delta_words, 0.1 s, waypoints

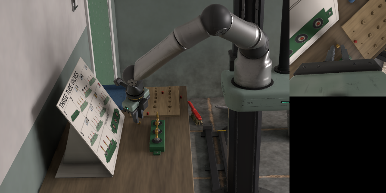R -75 860 1657, 1 94 35, 60 -29 74, 20. Base. Camera 893, -2 42 91, 100 6 0

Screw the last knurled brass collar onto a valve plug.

R right 1 up 2 away 5 tipnear 13 ccw 24 tipright 5 B500500500
